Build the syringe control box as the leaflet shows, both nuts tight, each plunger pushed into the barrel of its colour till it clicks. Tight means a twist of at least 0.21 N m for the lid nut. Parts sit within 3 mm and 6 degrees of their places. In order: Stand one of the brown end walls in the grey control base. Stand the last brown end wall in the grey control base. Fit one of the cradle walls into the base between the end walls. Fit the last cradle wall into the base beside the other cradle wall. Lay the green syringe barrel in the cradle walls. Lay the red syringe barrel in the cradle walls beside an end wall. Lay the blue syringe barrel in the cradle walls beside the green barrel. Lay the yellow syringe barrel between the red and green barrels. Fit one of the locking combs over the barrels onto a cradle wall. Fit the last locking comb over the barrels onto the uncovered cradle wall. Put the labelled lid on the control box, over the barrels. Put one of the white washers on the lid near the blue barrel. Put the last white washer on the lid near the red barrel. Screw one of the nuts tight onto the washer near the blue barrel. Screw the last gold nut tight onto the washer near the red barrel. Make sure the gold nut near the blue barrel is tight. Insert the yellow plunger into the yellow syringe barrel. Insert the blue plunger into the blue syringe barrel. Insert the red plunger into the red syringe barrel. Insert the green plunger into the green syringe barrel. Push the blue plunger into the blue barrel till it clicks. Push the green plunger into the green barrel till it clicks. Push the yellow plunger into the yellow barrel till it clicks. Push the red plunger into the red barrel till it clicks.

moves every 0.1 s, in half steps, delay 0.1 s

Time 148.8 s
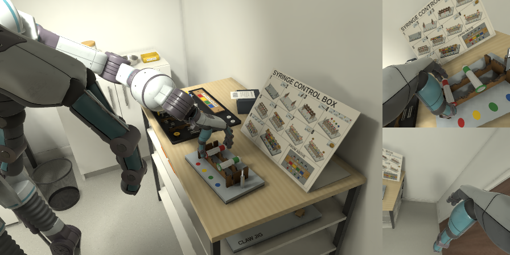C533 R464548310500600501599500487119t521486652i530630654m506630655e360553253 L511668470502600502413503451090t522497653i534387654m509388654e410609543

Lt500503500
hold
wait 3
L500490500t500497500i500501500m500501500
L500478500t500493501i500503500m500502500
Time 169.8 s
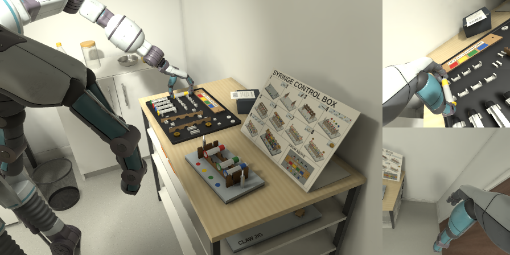C533 R464548310500600501599500487119t521486652i530630654m506630655e360554253 L472674606500600501409500459080t521492653i534391655m509391654e364542590

L500466500
L500458500
L500436500
L502420493
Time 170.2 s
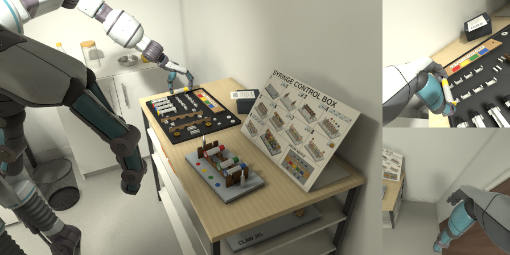C533 R464548310500600500599500487119t521486652i530630654m506630655e360554253 L473666606500600501409501459080t521492653i534391655m509391654e363537590

L510416465
L517432431498498501500
L526458407
L531484395
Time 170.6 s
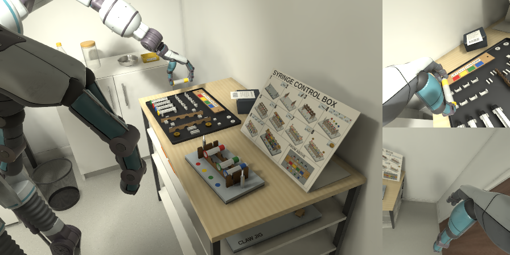C533 R464548310500600500599500487119t521486652i530630654m506630655e360554253 L475650597500600501409501458080t521492653i534391655m509391654e361526590

L535498388500498500500
L535498388t501491500
L533496388500498500500
L533496388
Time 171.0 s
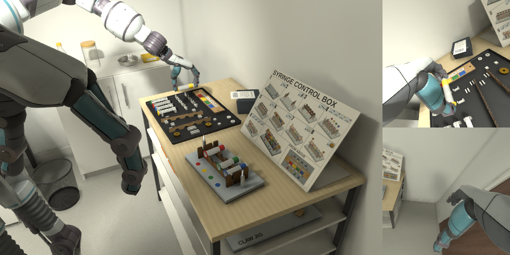C533 R464548310500600500599500487119t521486652i530630654m506630655e360554253 L482649573500600501410501457080t521492653i534391655m509391654e363533590

L532498386500498500500
L535498388500498500500
L535498388
L535498388501498502500
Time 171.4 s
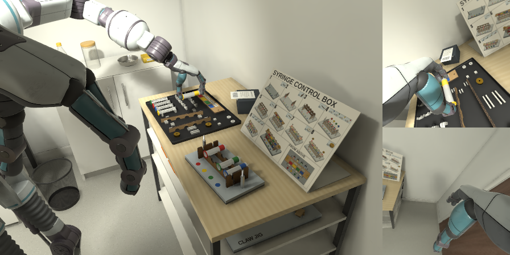C533 R464548310500600500599500487119t521486652i530630654m506630655e360554253 L489649550500600501410501456080t522492653i534391655m509391654e369549589

L535496388
L533498388500498500500
L532498386
L532498386500498500500e565584447
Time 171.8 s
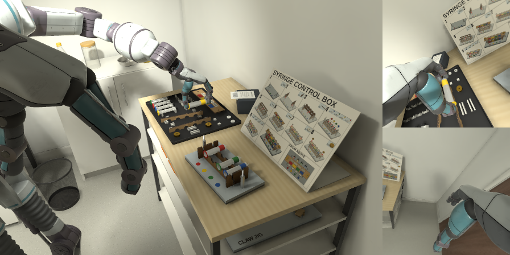C533 R464548310500600500599500487119t521486652i530630654m506630655e360554253 L496648526500600501411500454080t522492653i534391655m509391654e379570583

L535498388e569578440
L535498388502498499500e571574435
L532500386e571570428
L533498388500498500500e570564424
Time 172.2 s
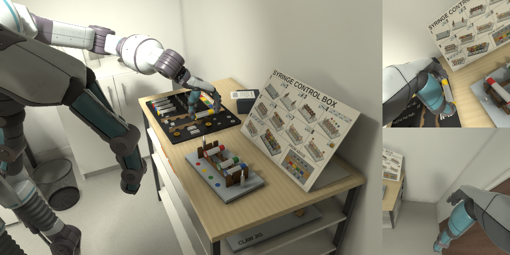C533 R464549310500600500599500487119t521486652i530630654m506630655e360553253 L503648502500600501412500453080t522492653i534391655m509391654e393587570

L535494388e570556418
L533498388500498500500e569550414
L532498386502498499500e570544412
L533500390e566538411
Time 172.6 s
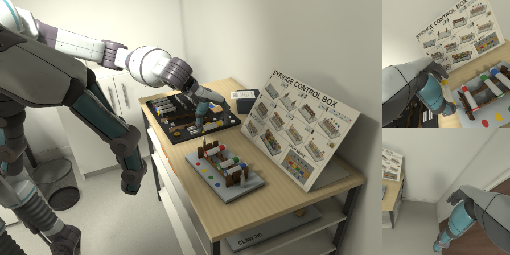C533 R464548310500600500599500487119t521486652i530630654m506630655e360553253 L510647478500600501413500451080t522492653i534391655m509391654e407599553

L528520405500498500500e549536419
L522534425e533530434
L512552458
L504558486
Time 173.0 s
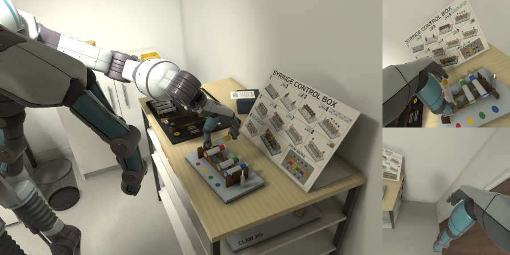C533 R464548310500600500599500486119t521486652i530630654m506630655e360553253 L515652460499600501413500450080t522492653i534391655m509391654e418606536

L501546502
L499530503
L498516501
L500508500
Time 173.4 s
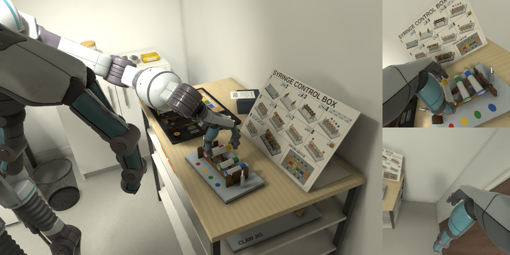C533 R464548310500600500599500487119t521486652i530630654m506630655e360554253 L516661459499600501413500450080t522492653i534391655m509391654e417610534

L500504500
hold
hold
hold
L500508500501500497500
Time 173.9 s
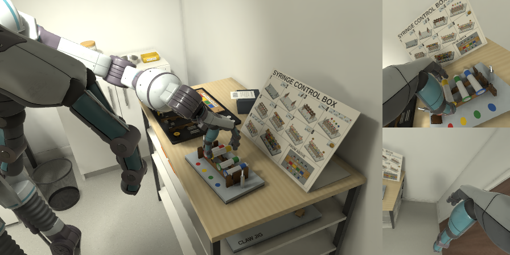C533 R464548310500600501599500487119t521486652i530630654m506630655e360554253 L515661459500600501413500450080t522492653i534391655m509391654e417610534

L500518500503500495500
L498524501
L501520502501500497500
L503514501
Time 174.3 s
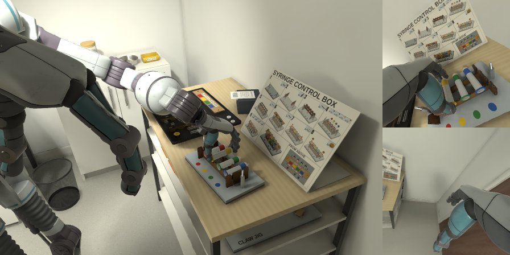C533 R464549310500600501599500487119t521486652i530630654m506630655e360554253 L515665460502600502413503451080t522492653i534391655m509391654e416612534

L500512500
L500510500
L501508502
L503504501
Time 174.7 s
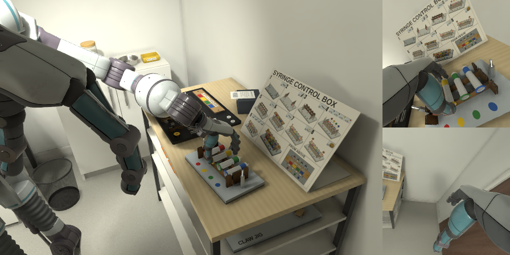C533 R464548310500600501599500487119t521486652i530630654m506630655e360554253 L516667460502600502413503451080t522492653i534391655m509391654e415613533

hold
hold
hold
Lt501495500i500502500m500503500
Lt499500500i500501500m500501500
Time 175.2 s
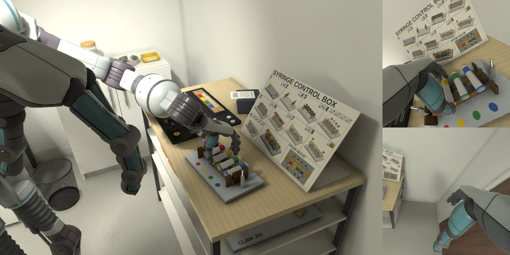C533 R464548310500600501599500487119t521486652i530630654m506630655e360554253 L516668460502600502413503451080t522492653i534391655m509391654e415613533

Lt500501500i500499500m500499500
hold
Lt501500500i500499500m500499500
Lt500501500i500498500m500499500
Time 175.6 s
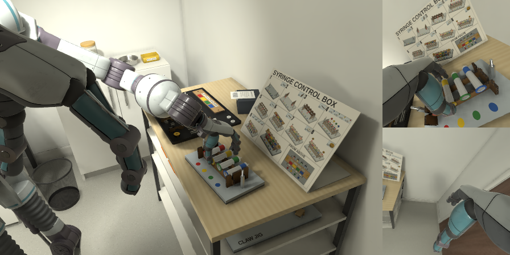C533 R464548310500600501599500487119t521486652i530630654m506630655e360554253 L516668460502600502413503451084t522494653i534389655m509390654e415613533

Lt500505500i500495500m500495500
Lt500510500i500492500m500491500
Lt500511500i500490500m500489500
Lt500511500i499493500m500489500
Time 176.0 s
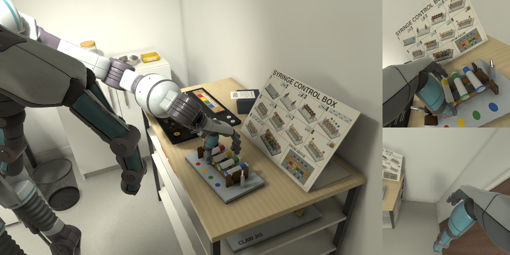C533 R464548310500600501599500487119t521486652i530630654m506630655e360554253 L516668460502600502413503451098t522501653i534383655m509383654e415613533

Lt500508500i499491500m500492500
Li500495500
hold
Li500501500
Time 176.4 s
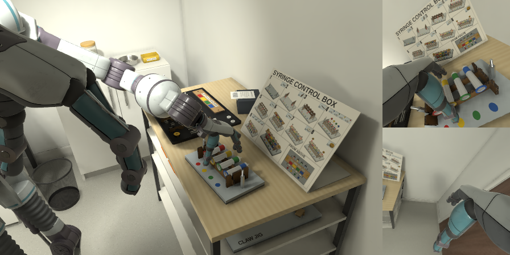C533 R464548310500600501599500487119t521486652i530630654m506630655e360554253 L516668460502600502413503451118t522511653i534372654m509373654e415613533

hold
hold
L500490500t500496500i500502500m500503500e506490504
L500476500t500492500i500506500m500507500
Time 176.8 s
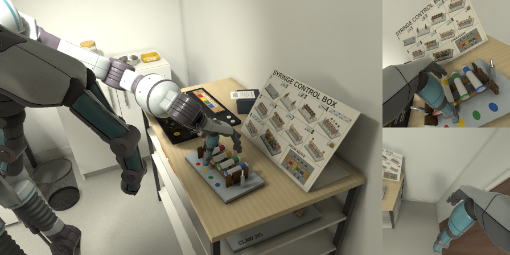C533 R464548310500600501599500487119t521486652i530630654m506630655e360554253 L516668460502600502413503451117t522511653i534374654m509373654e415613533

L500458500t500490500i500509500m500510500
L498448501t500490500i500510500m500511500
L496428508501504502500t499489500i500510500m500511500
L495416516501512502500t499489500i500510500m500511500e507462534
